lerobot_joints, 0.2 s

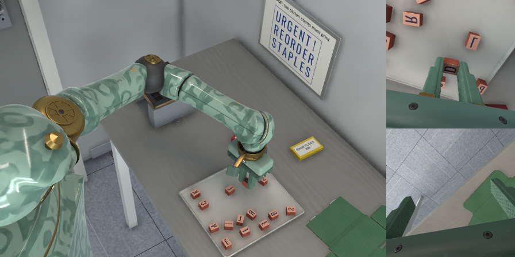R joints 122 48 -101 107 -110 112 -159, 468 -228 262, 0 0 -100, 0 100 0, 110. L joints 70 59 -70 98 107 -104 111, 495 346 54, 1 -1 -100, -67 74 -1, 21. Torso joints 289. Base. Camera 365 -373 1066, -1 66 -75, 100 2 0
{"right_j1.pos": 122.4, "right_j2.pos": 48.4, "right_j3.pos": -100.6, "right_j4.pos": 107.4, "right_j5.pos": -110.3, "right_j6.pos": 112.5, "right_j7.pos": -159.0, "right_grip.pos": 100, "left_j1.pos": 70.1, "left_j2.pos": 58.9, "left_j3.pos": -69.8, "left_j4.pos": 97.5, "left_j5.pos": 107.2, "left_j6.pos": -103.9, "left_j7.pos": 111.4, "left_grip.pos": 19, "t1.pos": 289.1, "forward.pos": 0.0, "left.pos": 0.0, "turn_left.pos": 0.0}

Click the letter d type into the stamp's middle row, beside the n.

{"right_j1.pos": 122.4, "right_j2.pos": 48.4, "right_j3.pos": -100.6, "right_j4.pos": 107.4, "right_j5.pos": -110.3, "right_j6.pos": 112.5, "right_j7.pos": -158.9, "right_grip.pos": 100, "left_j1.pos": 73.2, "left_j2.pos": 64.2, "left_j3.pos": -68.7, "left_j4.pos": 101.6, "left_j5.pos": 113.7, "left_j6.pos": -108.7, "left_j7.pos": 108.0, "left_grip.pos": 0, "t1.pos": 289.1, "forward.pos": 0.0, "left.pos": 0.0, "turn_left.pos": 0.0}
